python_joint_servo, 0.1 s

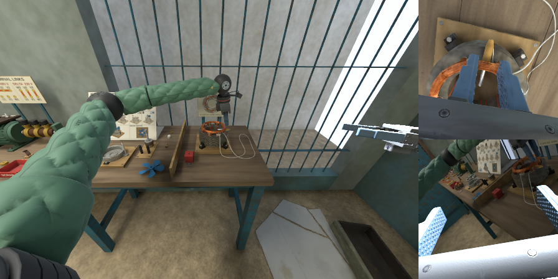R joints 27 39 7 126 -66 71 -9, 603 -254 302, 20 98 -7, 93 -21 -29, 110. L joints 96 40 -88 93 -84 86 -18, 853 164 151, 9 -15 -98, -95 -32 -4, 24. Torso joints 510. Camera 137 36 492, 80 26 -54, 31 -95 1
right.servo_j([0.480, 0.687, 0.129, 2.196, -1.150, 1.240, -0.149])
right.gripper.move(0.110)
left.servo_j([1.678, 0.700, -1.542, 1.623, -1.473, 1.494, -0.317])
left.gripper.move(0.024)
torso.move(0.510)

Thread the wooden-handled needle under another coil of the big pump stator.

right.servo_j([0.479, 0.687, 0.130, 2.197, -1.149, 1.240, -0.149])
left.servo_j([1.660, 0.697, -1.525, 1.601, -1.435, 1.480, -0.330])
